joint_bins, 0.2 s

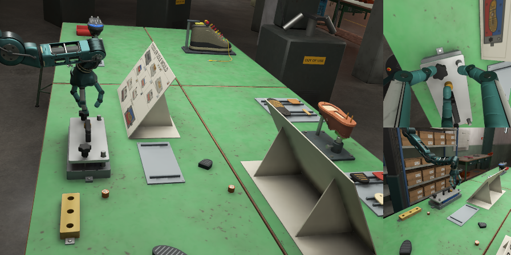R joints 36 41 55 34 -112 58, 522 -247 130, 11 -7 -99, 3 -100 7, 50, tips 0 -33 152, 29 17 152, -29 17 152. Torso joints 838. Base. Camera -485 -1200 746, 80 40 -44, 49 -86 11

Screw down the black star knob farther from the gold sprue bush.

133 113 157 135 142 138 87 128 128 128 128 128 128 128 128 128 128 128 128 128
